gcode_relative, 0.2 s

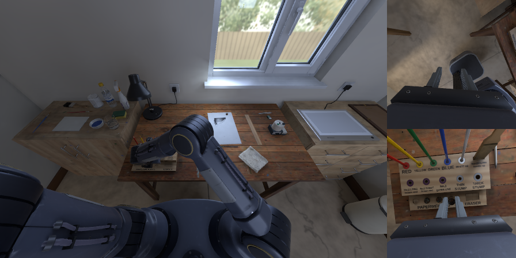R 388 227 88, 35 0 -94, 0 -100 0, 17. L 30 471 283, 0 0 -100, 76 -64 0, 47. Base. Head 0 50. Camera 48 3 779, 64 0 -77, 0 -100 0

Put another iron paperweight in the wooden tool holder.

T1 G91 G1 X-0.6 Y4.0 Z-2.6 A0.0 B0.0 C0.0 S0.0
T2 G91 G1 X0.3 Y-0.3 Z0.1
